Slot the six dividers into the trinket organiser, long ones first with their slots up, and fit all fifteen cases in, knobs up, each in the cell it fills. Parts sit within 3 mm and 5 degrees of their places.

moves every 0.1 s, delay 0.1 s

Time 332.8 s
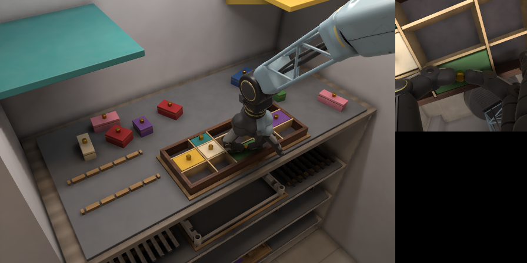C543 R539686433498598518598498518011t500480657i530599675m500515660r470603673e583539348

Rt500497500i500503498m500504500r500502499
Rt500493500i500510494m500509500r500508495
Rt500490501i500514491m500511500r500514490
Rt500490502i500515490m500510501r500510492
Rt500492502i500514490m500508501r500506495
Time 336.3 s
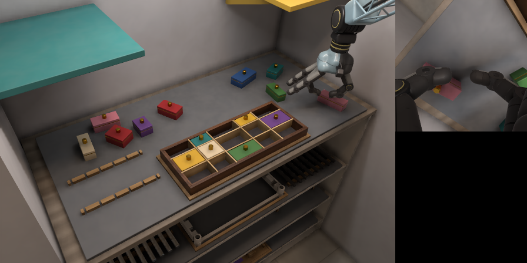C543 R617679494497600494402498518027t500474658i530622659m500524660r470625656e626546401

R528502521502472499500e498510512
R523502518502477500500e497509511
R517504513501483500500e496508509
R509503507501490500500e496505505
R503501502e498502501
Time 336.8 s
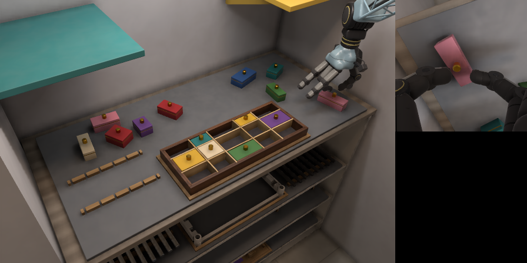C543 R629680504499600496403498476027t500474658i530622659m500524660r470625656e625552407

hold
hold
R501509500500500499500t500501500i500503498m500500501
R502518500t500505500m500496501
R501519501500500499500m500495500
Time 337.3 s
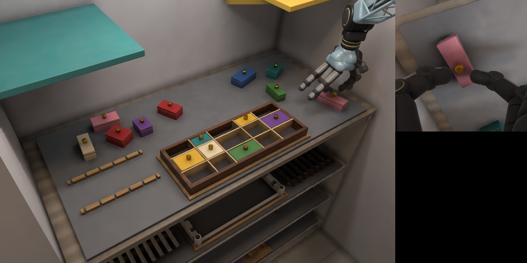C543 R630683504499600496403498474026t500474658i530623658m500524660r470625656e624553408

R501513500t500505500m500495500
R500507499t500504500m500495500
Rm500495500
Rt500503500m500495500
Rt500503500m500499500
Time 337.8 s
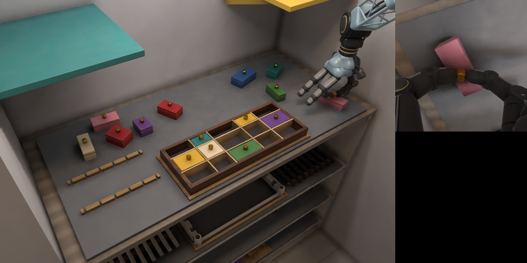C543 R630688504500600496403499475013t500480658i530625657m500516661r470625656e624555410

Rt500501499i500499501m500496498r500499501
Rt500505496i500494505m500489494r500494506
Rt500509494i500493506m500483490r500493506
Rt500510494i500492506m500482489r500493506
R500498500t500511494i500492506m500482490r500492506
R499488500500503500500i500492506r500492506
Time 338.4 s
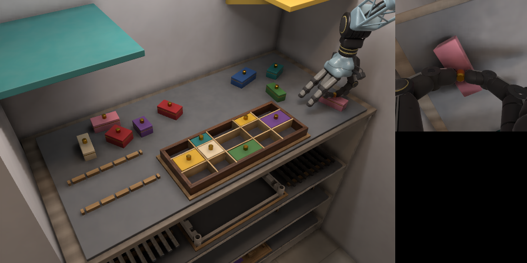C543 R630688504500600496403499475009t500482657i530617663m500514659r470618663e624555410

R497476499500507501500i500492505r500492506
R487466494500513502500i500492505r500492505
R476462489499518502500i500492505r500492505
R464469483499521502500i500492505r500493504
R456479480499522502500i500492505r500493504
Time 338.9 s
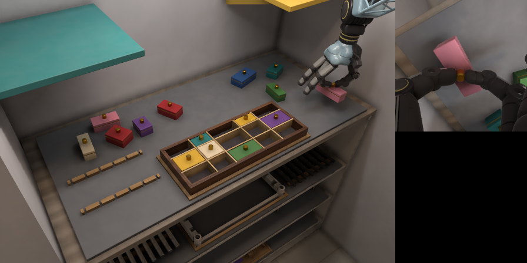C543 R623673501497600496400496496009t500482657i530605671m500514659r470606671e622549403

R452489478499522502500i500492504
R450495478500521502500e478491478
R450498477500521502500r500497501e478492478
R450499476500521502500i500497501e480493478
R450500477500521503500r500497501e482494478
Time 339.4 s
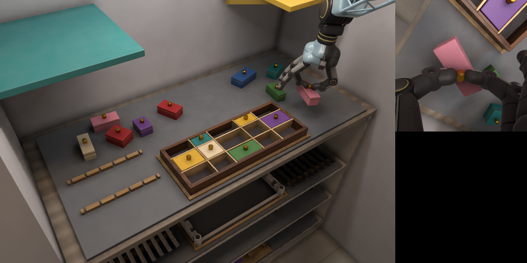C543 R596669489492600499407493536009t500482657i530596676m500514659r470599675e612543391

R450500477500521503500r500496501
R450500477501522502500
R451500476501522502500
R450499476501521502500
R450499477502521502500
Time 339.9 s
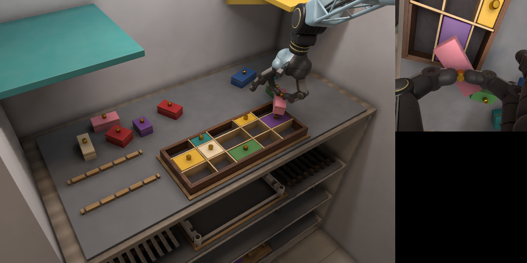C543 R569669477488599504430488570009t500482657i530594676m500514659r470594676e602541379

R450500477502521502500
R450500476502522502500
R450500476502522502500e472504473
R449501476502521501500
R450503477502521501500
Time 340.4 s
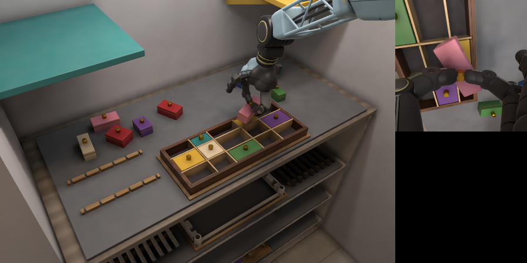C543 R542669465488598513463484592009t500482657i530594676m500514659r470594676e589541366

R454507479502520501500
R464511483502517501500
R477514489501512501500
R490510496501506501500
hold
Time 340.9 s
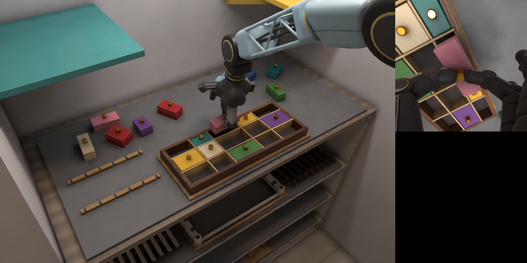C543 R523674456492598518493481598009t500482657i530594676m500514659r470594676e575547355

R500499499500500500500
hold
hold
R501505499500502501500
R502509498500503501500
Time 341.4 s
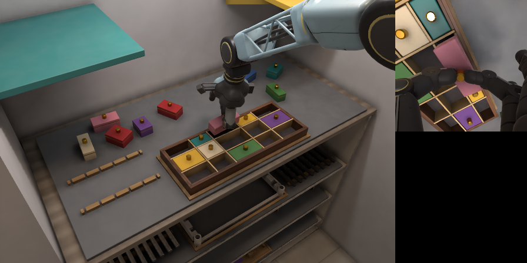C543 R523675456492598519494481598009t500482657i530594676m500514659r470594676e574547355

R501508497500502501500
R499504496499501500500
R499505499496500499500
R499510503492500498500
R499515506489500497500
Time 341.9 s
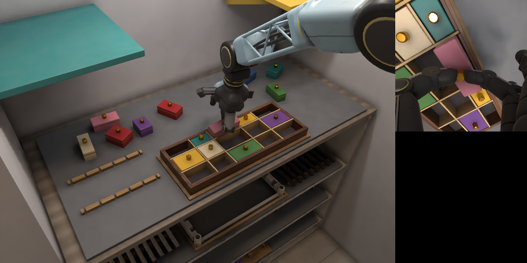C543 R523679455492599515496485599009t500482657i530594676m500514659r470594676e572549356

R499516506489500498500
R500515504492500499500
R500511502496500499500
R500506500
hold
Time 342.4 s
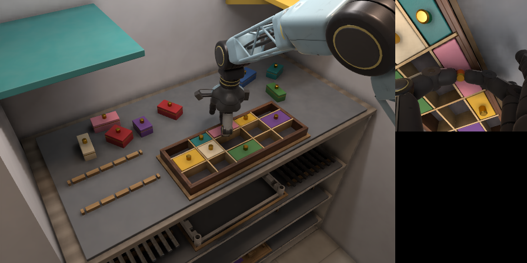C543 R523686456496600501496499600009t500482657i530594676m500514659r470594676e568556366

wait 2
R500501500t500508497m500486493
Rt500503499m500495498
Rt500499500m500499500
Rm500501500
Rt500499500
Rm500501499
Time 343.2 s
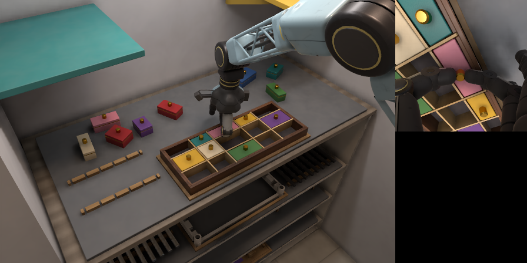C543 R523687457496600501496499600012t500480657i530594676m500516660r470594676e568556367

Rt500497500i500502499m500503500r500502499
Rt500492501i500511494m500508500r500511495
Rt500490501i500520489m500510500r500520489
Rt500490501i500520488
R500501500t500492501i500515490m500503500r500515490
R501497500i500512491r500512491
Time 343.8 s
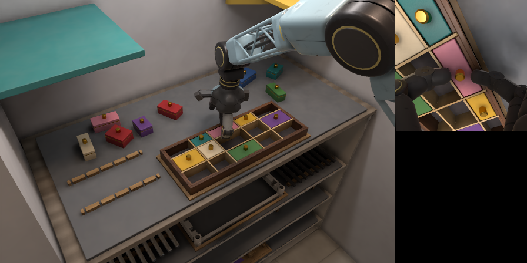C543 R523687457496600501496499600030t500472657i530613666m500525659r470612666e568556367

R504488501500502501500r500510493
R514481504500505503500t500501501i500506495m500499501
R532482508500508505500t500505500r500503497
R547488513500511507500e529479504
R553493516500512508500i500501499r500501499e531481507
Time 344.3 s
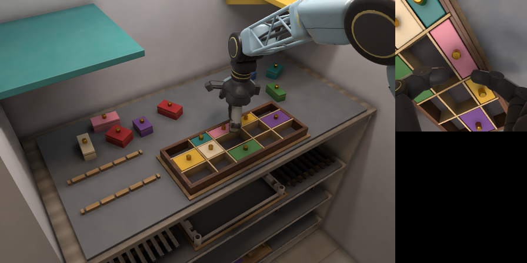C543 R532680459491600502505498600031t500471658i530624658m500524660r470623658e574551366

R553496518501512508500e531484510
R552498522501513508500
R549499526502513507500
R546500531502513507500
R542501535502512507500
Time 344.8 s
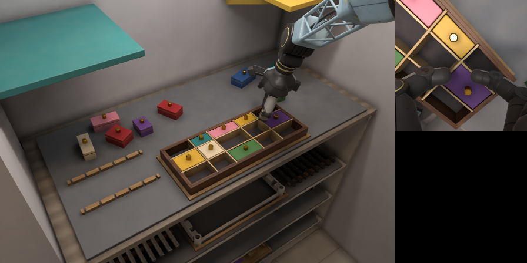C543 R559679471477597508528499596028t500473658i530624657m500524660r470625657e590543372

R538500540503512507500
R532500544504513507500e512507524
R527500547504513507500e508510526
R523502548504512507500
R521502549505512507500
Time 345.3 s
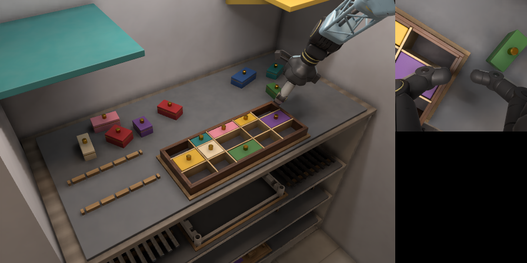C543 R577679494468593519550499587028t500473658i530624657m500524660r470625657e598546385

R517502545505512506500
R512503536504510504500
R507504523503506503500
R503503511
hold
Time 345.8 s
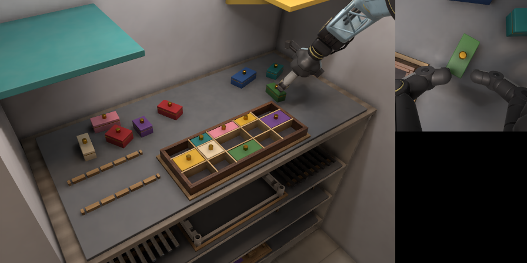C543 R585680513465589530563499577028t500473658i530624657m500524660r470625657e602552397

hold
hold
R489509509501501500500t500502500m500497500
R479518517t500504500m500495500
R481520514m500495500
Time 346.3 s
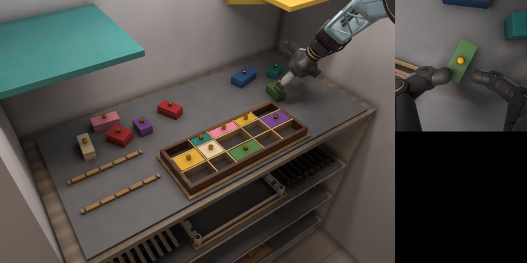C543 R582683516465588531564498577026t500474658i530624657m500523660r470625657e601553399

R492513506t500504500m500495500e491511507
R499505501t500504500m500495500e495505502
Rm500495500e499501500
R500502500t500503501m500495500
Rt500503501m500500499
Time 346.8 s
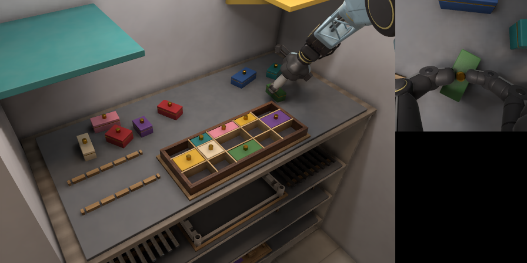C543 R578687518465588532564498577014t500479658i530624657m500516660r470625657e597559403

Rt500504500
Rt500500499m500496498
Rt500503498i500496504m500487495r500495505
Rt500507496i500493506m500481491r500493506
R501500499t500509495i500493506m500481489r500493506
R505492495500498500500t500510495i500492506m500482490r500492506
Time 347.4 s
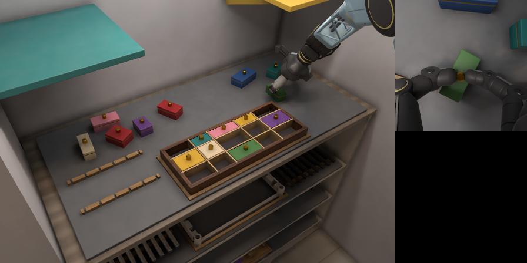C543 R578687519465588532564498577010t500481657i530622660m500514659r470621660e597559403

R509481490501494499500t500509496i500492506m500484491r500492506
R508467483501489499500t500507497i500492506m500487493r500492506
R500461476501484499500t500506497i500492505m500488494r500492505
R484465471501481499500t500507497i500492505m500486493r500492505
R470475467501480499500t500509496i500492505m500484491r500493504
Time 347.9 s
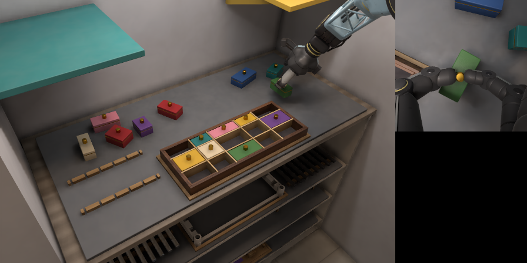C543 R580676512461588528552496585009t500481657i530610668m500513660r470610669e603551396

R461487465501480499500t500510495i500492505m500483490r500492504
R458494464502480499500i500493504m500482489e495492484
R458497464502481500500r500494503e493494486
R457499464501481500500r500494503
R458500465501480500500
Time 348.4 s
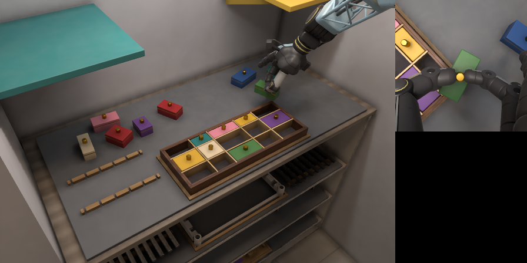C543 R560668493455588516518492598009t500481657i530599675m500513660r470599674e603544386

R457500465502480500500
R457500465502481500500
R457499465502481500500
R457500466501481501500
R456500466501480501500e488503495
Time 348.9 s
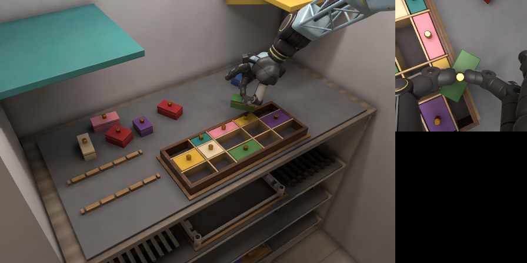C543 R537668474452588502482488598009t500481657i530599675m500513660r470595676e600543381

R457500466502480501500e486504495
R456500465502481501500e487504495
R458499465501481502500e487505496
R457500464501481502500t500509496i500498501m500484491r500499500
R457500465501481502500t500507497m500486493
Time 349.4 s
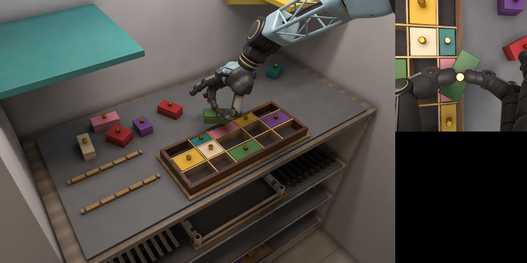C543 R514668455453587487448484584009t500481657i530599675m500513660r470595676e593545378

R458500464501481502500t500508496m500485491
R460501465501481502500t500507497m500486493
R462505465501482502500t500508496m500484491
R471511474501485502500t500510495m500483490
R484516485501489501500m500482489r500501500
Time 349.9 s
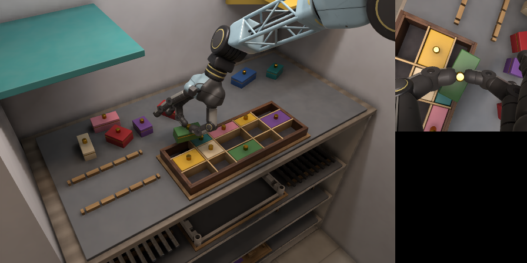C543 R491669436457587474423480561009t500481657i530597676m500513660r470594677e584549378

R494512495500494501500
Rt500509496m500484491
Rt500505498i500499500m500489495r500498500
Rt500504499m500492496r500499500
R500501500i500499500
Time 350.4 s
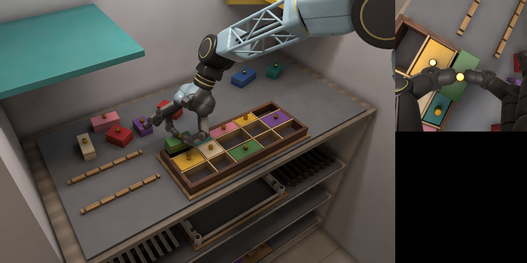C543 R487674432459586470417479552009t500481657i530596676m500513660r470594677e581553380

R501505500t500504498i500498500
R502508500500499500500
R504507500
R504504500500499499500
R502505500498500496500
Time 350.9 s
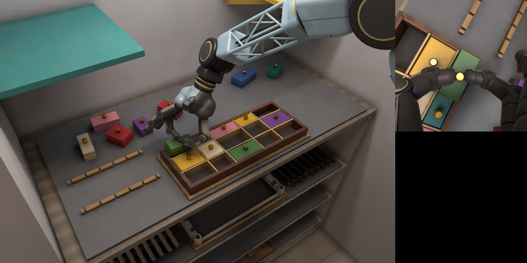C543 R487677431460586469417479551010t500481657i530594676m500514661r470594676e580554381

R498510502496500492500
R495515503494500490500
R494517503494500491500e476525508
R496515502496500493500
R498511500498500496500
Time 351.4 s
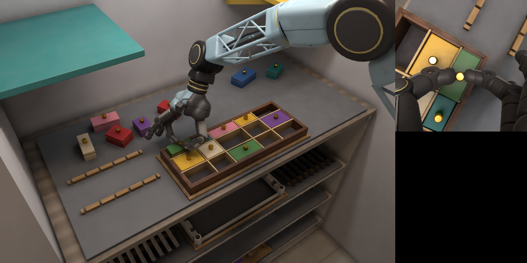C543 R487682432471588463415494552010t500481657i530594676m500514660r470594676e572562384

R500506500499500499500
hold
hold
hold
R500500500t500503498m500493496
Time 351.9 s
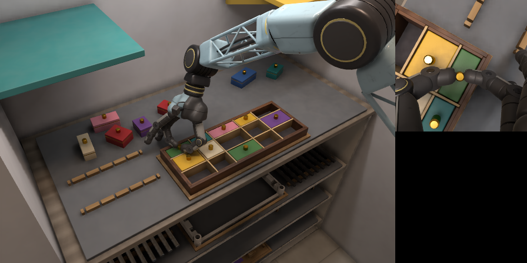C543 R486686432474588461415498552010t500481657i530594676m500514660r470594676e570565385

R500501500t500501500m500498499
Rt500499500m500501500
hold
Rt500499500m500501500
Rt500499500m500501500
Rt500496500i500502499m500504500r500502499
Rt500492501i500512494m500510500r500512494
Rt500490501i500520489m500512500r500520489
Rt500490501m500511500r500520488
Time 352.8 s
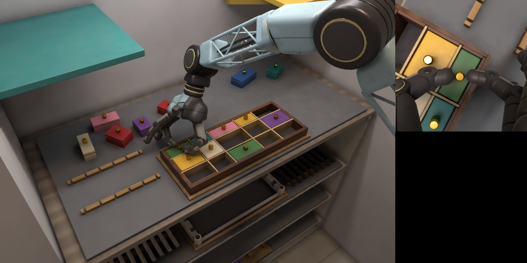C543 R486686432474588461415498552022t500476657i530600673m500520660r470600674e570565385

Rt500492502i500518488m500504500r500518488
R500498501i500513491m500499500r500512491
R499489503501499499500i500509493m500497500r500508494
R497483511504497498500t500499501i500504496r500504496
R494484527509494496500t500504500i500502498
